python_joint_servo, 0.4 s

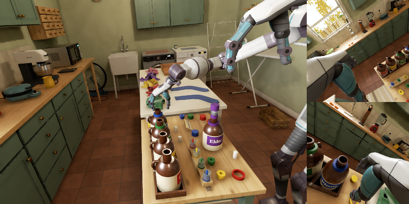R joints 64 35 -56 78 35 -65 42, 860 -241 137, 0 -1 -100, 100 -8 0, 70, tips 22 12 154, 34 103 155, 9 103 155. L joints 74 58 -29 111 64 -101 33, 650 377 550, 0 -1 -100, -100 0 0, 119, tips 22 14 152, 30 -130 154, 6 -130 154. Torso joints 554. Camera 925 804 664, -2 -91 -42, -100 6 -8
right.servo_j([1.112, 0.619, -0.977, 1.367, 0.612, -1.135, 0.736])
right.gripper.move(0.070)
right.move_thumb(0.022, 0.012, 0.154)
right.move_index(0.034, 0.103, 0.155)
right.move_middle(0.009, 0.103, 0.155)
left.servo_j([1.287, 1.020, -0.499, 1.930, 1.121, -1.754, 0.578])
left.gripper.move(0.119)
left.move_thumb(0.022, 0.014, 0.152)
left.move_index(0.030, -0.130, 0.154)
left.move_middle(0.006, -0.130, 0.154)
torso.move(0.554)

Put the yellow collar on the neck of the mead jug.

right.servo_j([1.019, 0.665, -0.985, 1.308, 0.566, -1.012, 0.792])
right.gripper.move(0.071)
right.move_thumb(0.021, 0.012, 0.154)
